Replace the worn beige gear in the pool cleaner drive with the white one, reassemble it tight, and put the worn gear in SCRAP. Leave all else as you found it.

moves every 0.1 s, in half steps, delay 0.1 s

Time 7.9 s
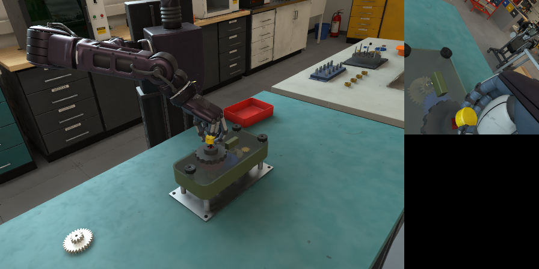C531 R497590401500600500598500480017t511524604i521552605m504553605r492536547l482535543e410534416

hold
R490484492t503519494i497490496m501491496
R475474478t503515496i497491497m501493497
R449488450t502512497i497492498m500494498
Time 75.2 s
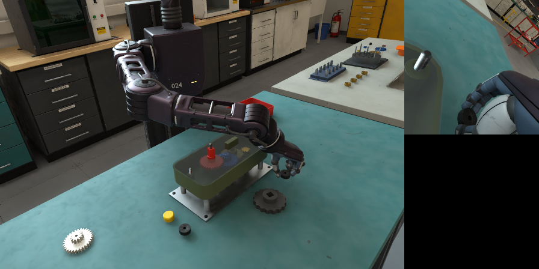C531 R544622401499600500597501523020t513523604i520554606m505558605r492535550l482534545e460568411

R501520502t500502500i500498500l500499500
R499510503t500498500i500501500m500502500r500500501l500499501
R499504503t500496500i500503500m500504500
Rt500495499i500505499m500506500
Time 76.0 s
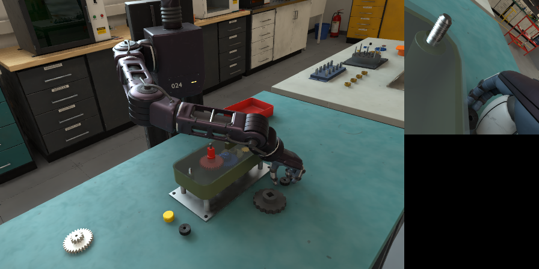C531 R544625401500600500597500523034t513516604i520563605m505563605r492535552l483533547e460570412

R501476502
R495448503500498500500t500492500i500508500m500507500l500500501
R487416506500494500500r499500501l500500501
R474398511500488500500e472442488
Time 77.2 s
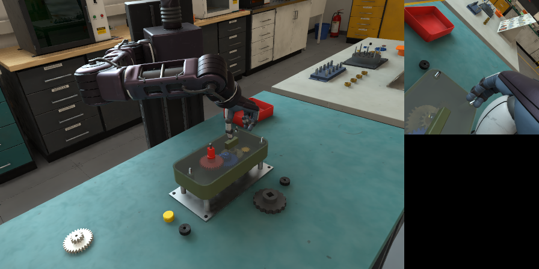C531 R513592412501600499572500569049t513508604i520571605m505570605r491534556l482532550e433553407

R486550507
R498542504t500506500i500494500m500495500
R501526502
R502512503500498500500
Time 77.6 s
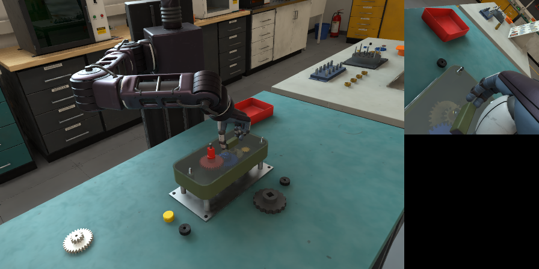C531 R511601412500600500570500572041t513513604i520566605m505566605r491534556l482532550e432557407

Rt500504500m500496500
Rt500499500i500501500m500496500
Ri500500501m500501500
Rt500505500i500498500m500499500r500500499
Rt501510499i499495500m500497499r500500497l501501498
Rt501513498i499494499m500494499
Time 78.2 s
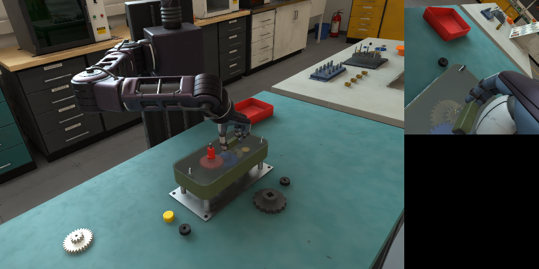C531 R511601412500600500569500572039t513513605i520565605m505565605r491534555l482532549e432558407

Ri499494499
Rt501512498i500493499m500493499r500500498l500500498
R501496502r500500498
R499476503t500512498r500500498l500500498
R499452503r500500498l500501498
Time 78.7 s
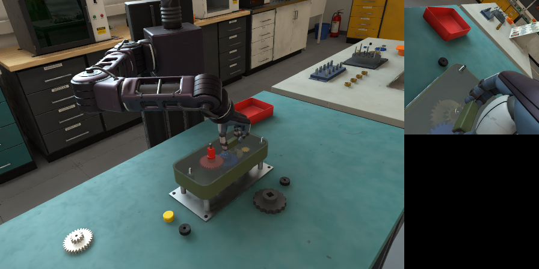C531 R511601412500600500569500572038t513514604i520565605m505564605r492534552l482533546e432557407

R499434503
R501430504t500513498m500492498r500500498l500501498e499452506
R493432512e496440508
R484442523r500501498e484450509
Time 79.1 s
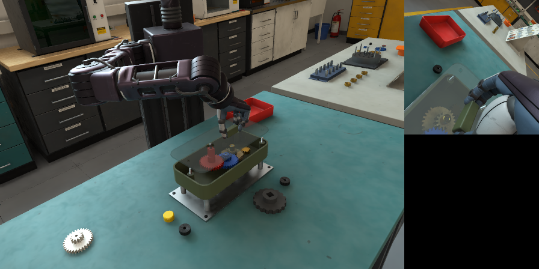C531 R510587413500600500569500572036t512514604i520563605m505564605r492534549l482534544e432548408

R465466544e460472508
R447490561500498500500e438490509
R433508572e427500511
R431514576501496502500e427502514
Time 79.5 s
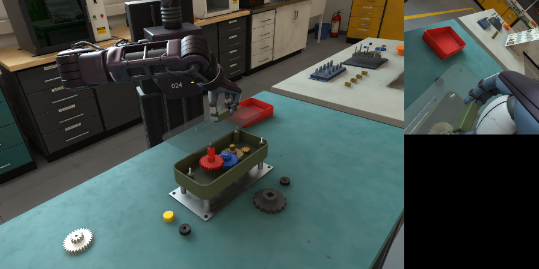C531 R502583421500600500569500573037t512514605i520563605m505564605r492535548l482534543e421545410

R436520576t502513498i499494499m500493498r500501499l500501499e434512514
R441526570501496502500e443522512
R450540558e452526511
R458552548
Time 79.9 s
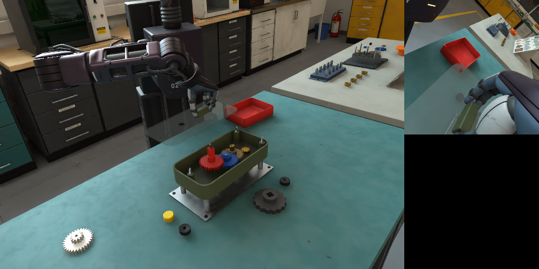C531 R489588435500600500567500574037t513514605i521564605m505563605r492536547l482535543e409548412

R470566538
R479576526500498500500
R490588514
R497596507e501548497
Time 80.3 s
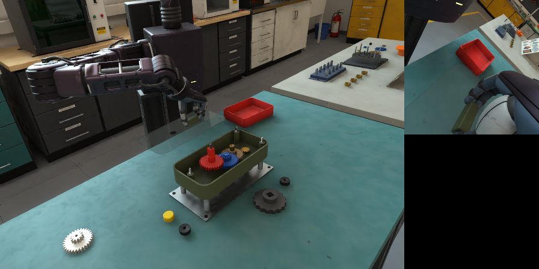C531 R483604442500600500567500575037t513514605i520564605m505563605r492536547l481535543e405556413

R499598503
R499590503t499514498i499493499m500494499
R499566503
R501540502t500510498i499495499m500496499
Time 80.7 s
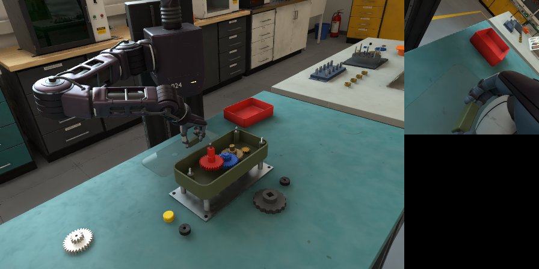C531 R483622442500600500567500575037t512514605i521564605m505564605r492536547l481535543e406565413

R503518501t501503500i500498500m500498500
R501510502t501499500i500501500m500501500
Rt501497500i500504500m500503500
Rt501495500i500505500m500505500
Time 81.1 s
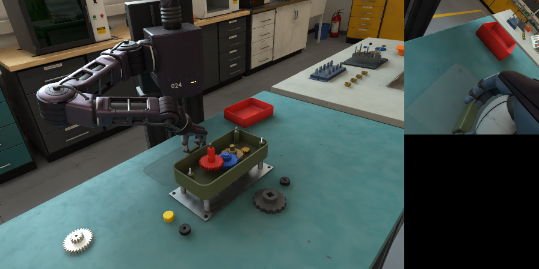C531 R483625442500600500567500575040t513512605i521565605m505564605r492536547l481535543e406567413

Rt501495500i500506500m500506500r500500501l500499503
Rt500497500r500498505
Ri499502500m500502500r500499504l501498505
R501488502l500499502e502484499
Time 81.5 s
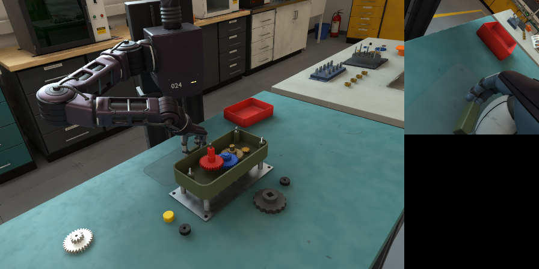C531 R483625442500600500567500575050t513508605i520571605m505570605r492534551l482534546e406567413

R501468502r500499503l501498503e497476499
R504440495500506500500t499511500i500490500m500495500r500499504l500499503e494466502
R508416483500514500500e487456506
R516410460500532500500t500506500i500495500m500495500
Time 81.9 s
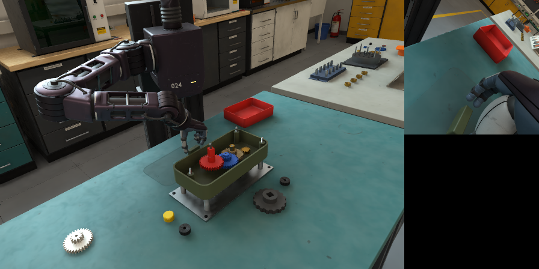C531 R483617441500600500568500573043t513512605i520566605m505568605r492534554l482532549e405561413

R526418431500552500500t500504500i500497500m500495500
R533434407501570502500m500495500
R537440395500578500500t500505499i500497500m500498500
R537444392500582500500t500501500i500499500e507458503
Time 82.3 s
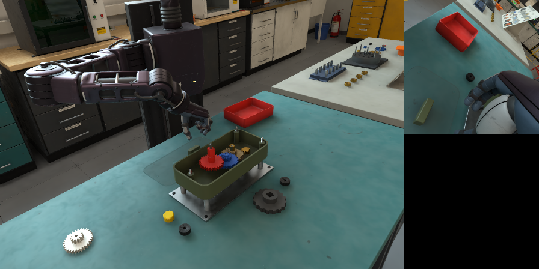C531 R488601427499600500590500543031t513518605i520561605m505562605r492534555l482532550e403553414

R540444388499584498500m500499500e517452500
R534462401499576498500
R528492425497558499500t500499500
R517522454498536501500
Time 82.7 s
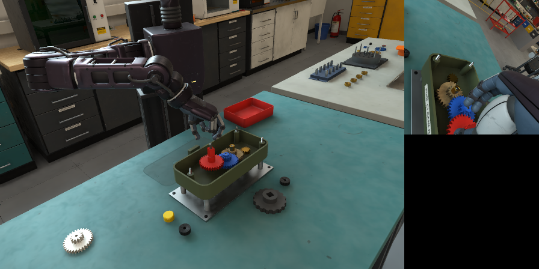C531 R495592406500600501600500491030t512518605i520560605m505561605r492534555l482532550e407546414

R508540480
R503548498
R501548504
R501538504t500506500i500495500m500495500
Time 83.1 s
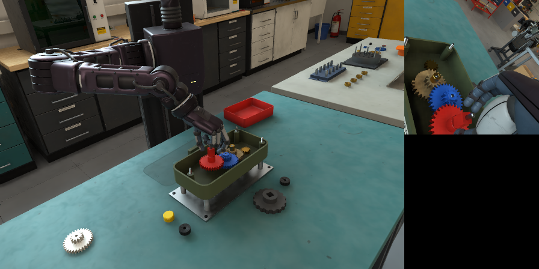C531 R497600402500600500598500480030t512518605i520561605m505561605r492534555l482532550e408549412

R501524502
R501512502i500495500m500495500
Rt500505500i500495500m500495500
Rt500504500i500495500m500495500
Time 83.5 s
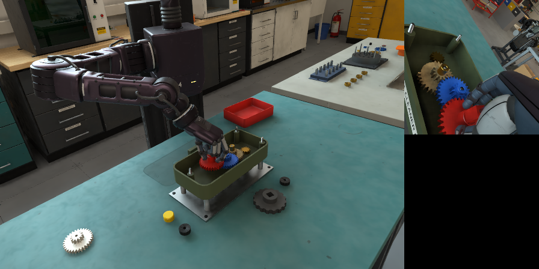C531 R497604402500600500598500480018t513524605i520555605m505555605r492534555l482532550e408551412

Rt500505500i500495500m500495500
Rt500500499i500498500m500495500
R501496502t501506498i499497499m500498499
R501476502t501513496i499494498m500496497r500500498l501501498
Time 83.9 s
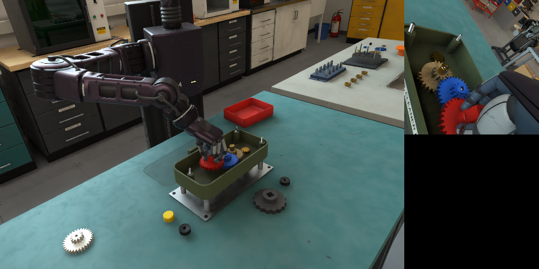C531 R497604402500600500598500480015t512525605i520552606m505551606r492534555l482532550e408551412

R501452502t502520494i498491497m500493496e499470506
R502434503t502519494r500500497
R502432503i498490497m499492497l501500498
R502432503r500500498
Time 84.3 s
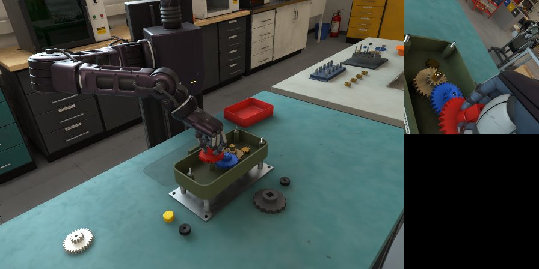C531 R497595402500600500598500480012t512527604i520552606m506551605r492534553l482533548e408545413

R503436501r500500498l500500498
R507448485i499490496r500500498l500500498
R512468465
R524508435r500500498l500500498
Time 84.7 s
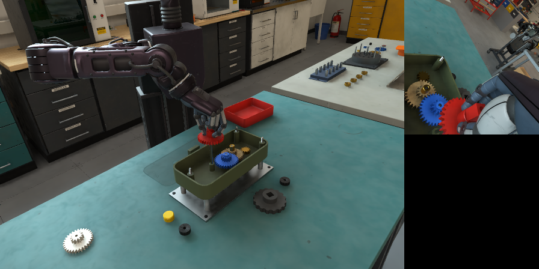C531 R497583400500600500598500480011t512527604i520552606m504551605r492533551l482533546e410542414

R532540412e549526479
R536558400e559534476
R536562400r500501499l500501499
R533568407
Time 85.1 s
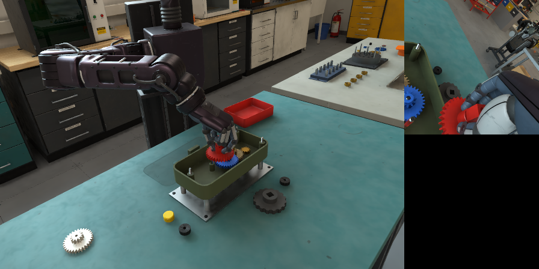C531 R503591382500600501598501480011t512527604i520552605m504551605r492533549l482533544e421548409

R528572418
R524582433
R518590449r499501499l500501499
R513594469
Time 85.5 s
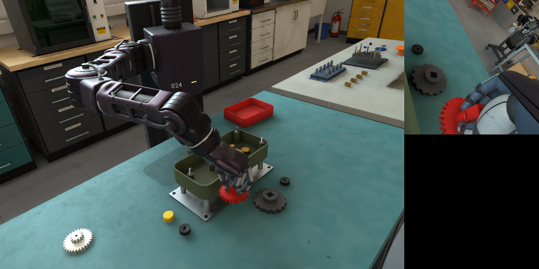C531 R509608365500600501598500480011t512527604i520552605m504551605r492535548l482534543e433560407

R506588484e521550503
R502566496e509532503
R500540500t501513496i499493498m500495498r500501500
R502520503t500505499i499498499m500498499
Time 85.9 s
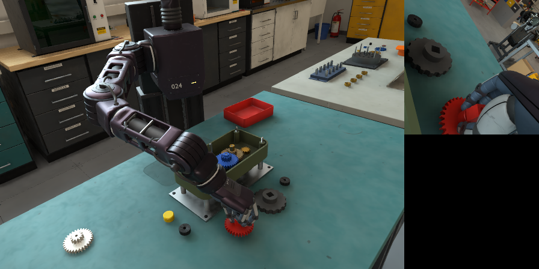C531 R510622363500600500598500480011t512527604i520552605m504551605r491535547l482535543e437567407

R502510503t500499500i500501500m500501500r500499500
Rt500497500i500503500m500503500r500499500
Rt500495500i500505500m500505500
Rt500492500i500509500m500509500r500500503l500499503
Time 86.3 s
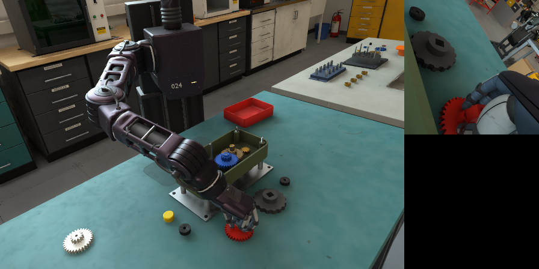C531 R510624363500600500598500480016t512525605i520554605m504553605r491535547l482535543e437568407

Ri500506500m501507500r500499503
Rr500499506l501498505
Rt500499500l500499502
R501478502
